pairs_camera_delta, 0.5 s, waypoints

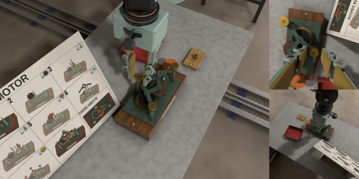R 14 -48 884, 0 58 81, -86 -41 29, 42. Camera 834, 0 -58 -81

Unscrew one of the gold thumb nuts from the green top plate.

position x=+0 y=+0 z=+0 rotation rx=-0.1 ry=+0.0 rz=+0.0 grip=-27
